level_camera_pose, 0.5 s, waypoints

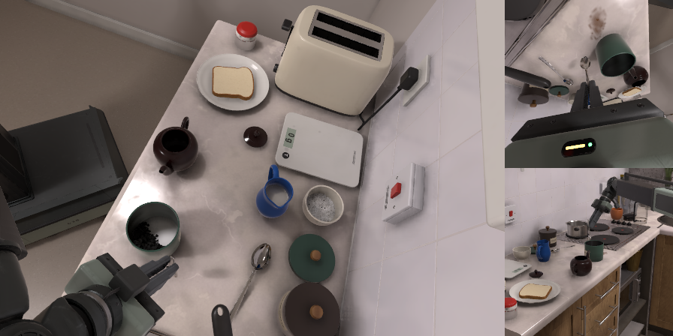R -49 549 87, 41 78 47, -75 0 66, 7. Camera 703, 15 88 45, 99 -17 0
R488637272541578547425500566007

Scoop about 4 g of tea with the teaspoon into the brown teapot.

R476625288557559557429500571000
